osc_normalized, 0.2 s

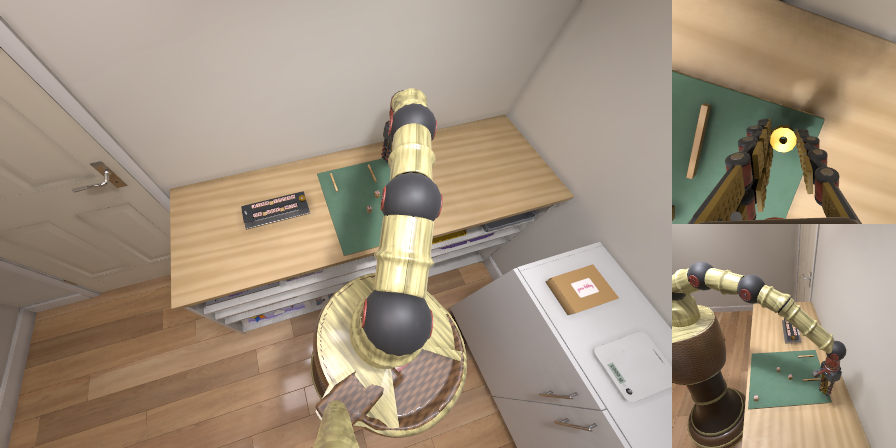R 573 -593 53, 0 0 -100, -2 -100 0, 25. Base. Camera 32 140 1016, 38 -30 -88, -62 -79 0

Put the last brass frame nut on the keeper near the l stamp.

[0.037, 0.181, 0.194, -0.001, -0.002, 0.185, 0.67, 0.000, 0.000, 0.000]
